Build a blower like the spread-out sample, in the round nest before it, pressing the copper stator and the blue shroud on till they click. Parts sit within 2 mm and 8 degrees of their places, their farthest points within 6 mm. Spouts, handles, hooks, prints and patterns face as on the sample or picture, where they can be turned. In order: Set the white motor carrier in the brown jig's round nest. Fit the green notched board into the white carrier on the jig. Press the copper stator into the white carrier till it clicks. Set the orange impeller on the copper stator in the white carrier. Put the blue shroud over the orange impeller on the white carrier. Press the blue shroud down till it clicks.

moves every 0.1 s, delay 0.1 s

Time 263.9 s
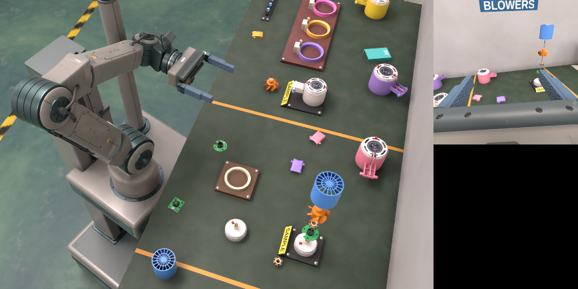C554 R504716452588508454454495411110e411682407

hold
R500497500
R500490500e500491500
R500482500e500482500
R500477500e500476500
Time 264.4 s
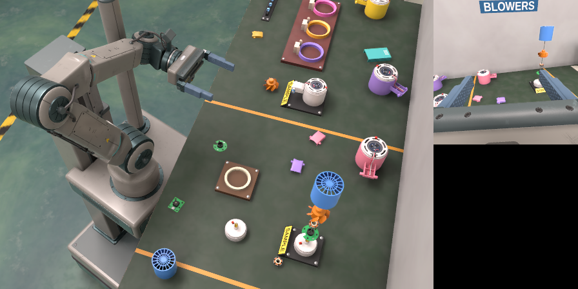C554 R504713452588508454454495411110e411681407

R500479500e500477500
R500484500e501481501
Re501489501
R500498500
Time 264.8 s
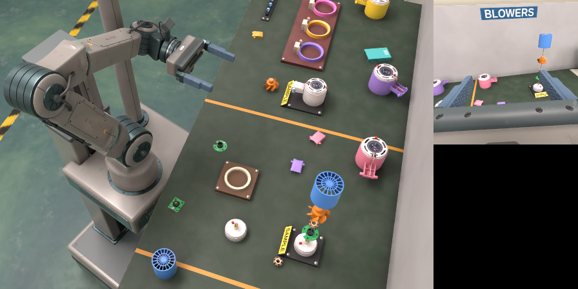C554 R504706452588508454454495411110e411672407

hold
R500497500
R500496500e500496500
R500495500e500494500
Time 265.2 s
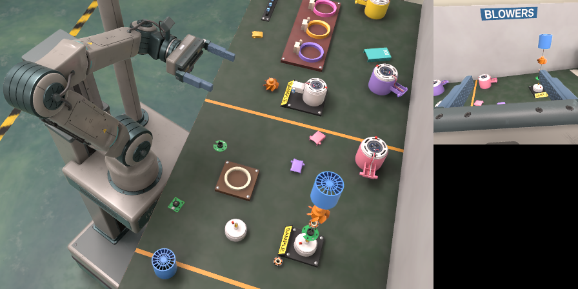C554 R504706452588508454454495411110e411671407

R500495499e500494500
R500496500e500496500
R500495500e500495500
R500495500e500495500
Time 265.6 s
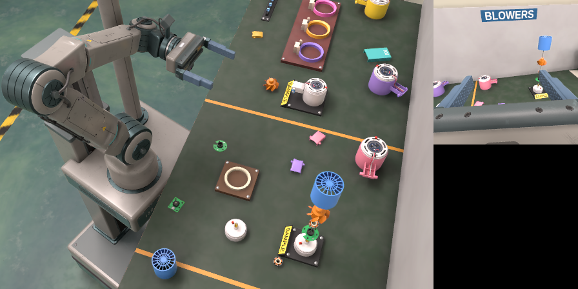C554 R504704451588508454454495411110e411669407

R500495500e500495500
R500496500e500495500
R500496500e500495500
R500496500e500496500
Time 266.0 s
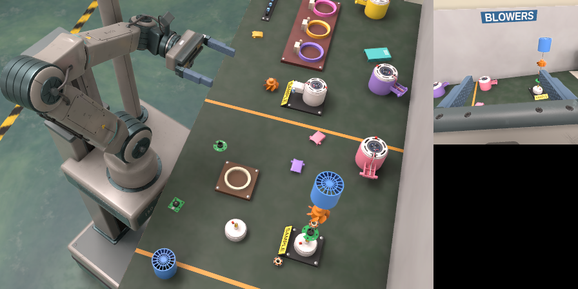C554 R504702452588508454454495411110e411667407

R500497500e500497500
R500497500
hold
hold
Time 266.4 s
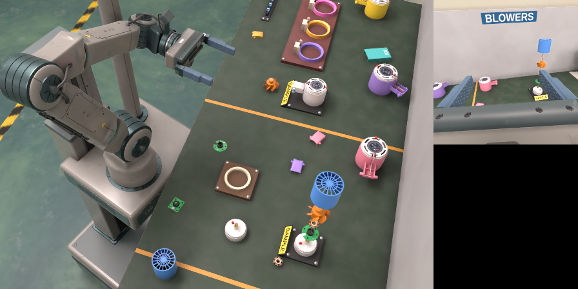C554 R504701452588508454454495411110e411666407

hold
B497500500
B488500500
B474500500
B460500500
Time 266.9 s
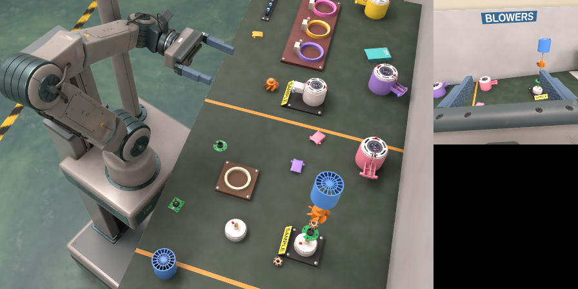C554 R503701453588508454454495411110e409666408

B447500500
B439500501
B434500501
B433500501
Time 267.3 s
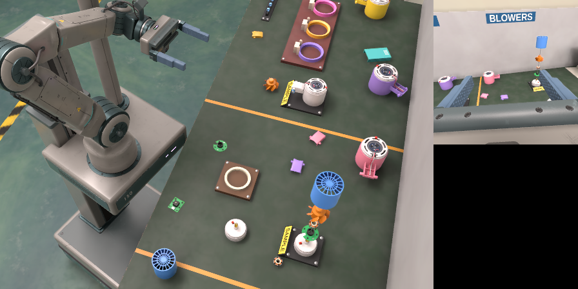C554 R485700466588508454454495411110e394666419

B436500500
B443500500
B454500500
B466500500
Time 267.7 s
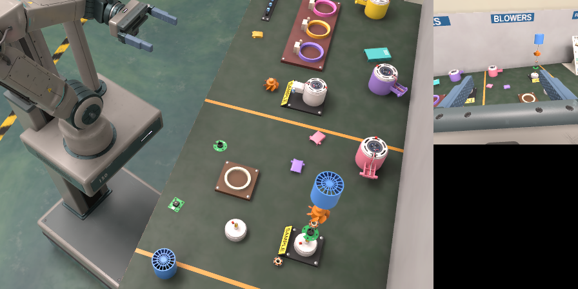C554 R467700479588507454454495411110e373666434

B481500500
hold
hold
hold
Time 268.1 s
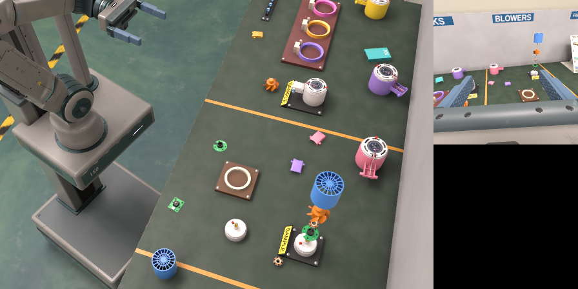C554 R459700485588507454454495411110e366666440

hold
hold
hold
R504499491502503501500
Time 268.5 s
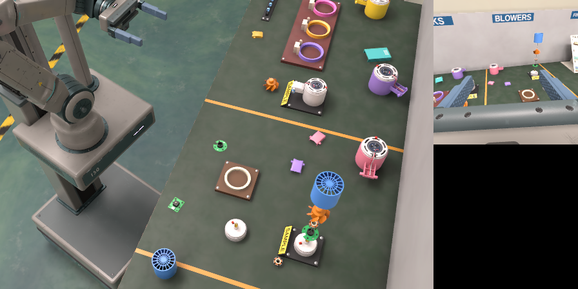C554 R460700484588508454454495411110e366666440

R509499481504507502500
R518504463507514505500
R525511450508519507469
R529516442508521509500e509492517
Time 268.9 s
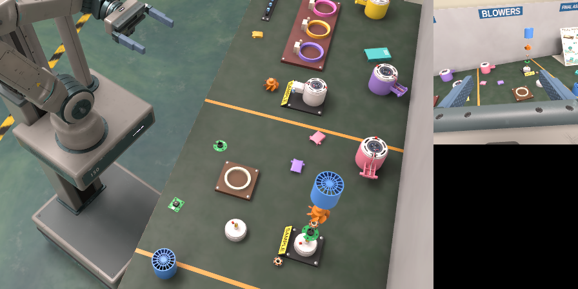C554 R464701475581515444443498418110e365666441

R529519441508520510500e515490518
R529521442508519510500e520489520
R528522443508518509500
R527524444507517508500
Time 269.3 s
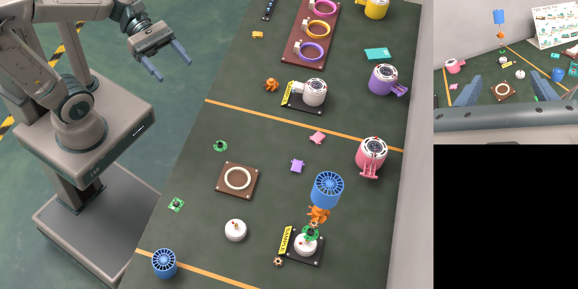C554 R476709452560532427423497436079e370662448

R527524444507515508500
R527526445507513507500
R526527446508512506500
R525528446508510505500
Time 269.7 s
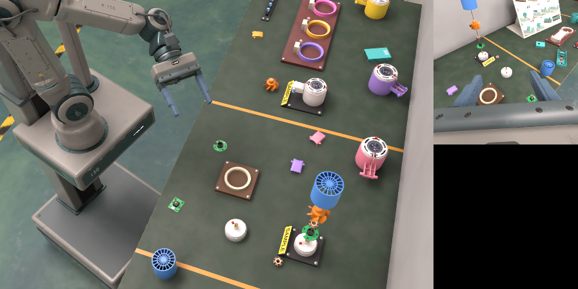C554 R487719430540545420412494453079e382658459

R526529447507509504500
R526530448507507503500
R526532449507506502500
R524534450508504501500
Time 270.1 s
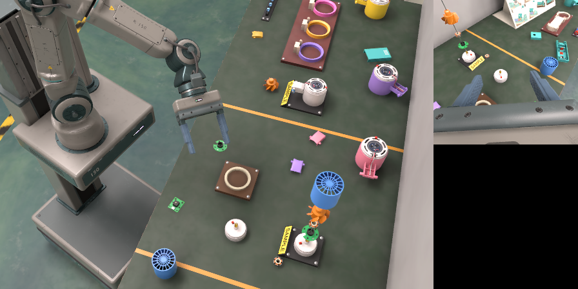C554 R496729411528554421408493462079e402657469

R524537451508503500500
R523541453508502500500e561519503
R522544456508501500500
R518545464509500500500
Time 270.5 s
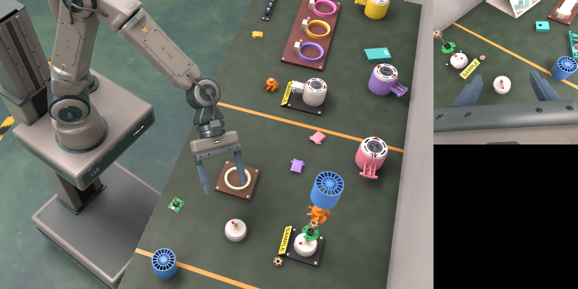C554 R507746390523563426405496468079e426662473

R514544473509499500500
R508535484507498500500
R504524494504498500500
R501511499502499500500
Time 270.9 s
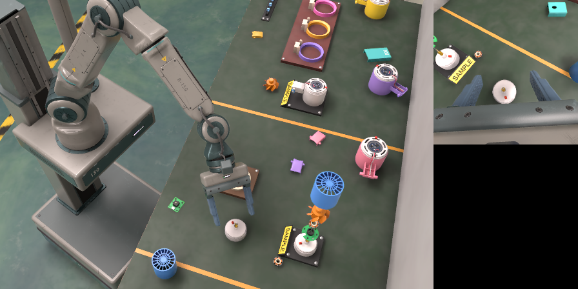C554 R512760380523570433406499467079e442670466

hold
hold
hold
R503505503
R505511504
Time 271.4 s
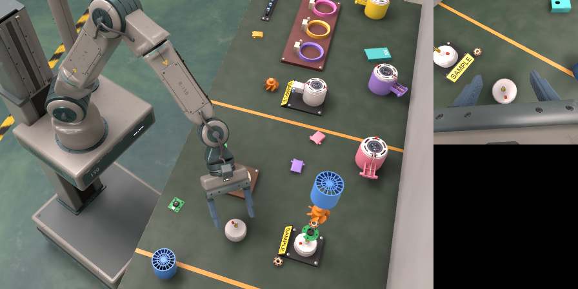C554 R512763380523572434406500466079e443671465

R505520504
R503525503
R501529502
R500529501
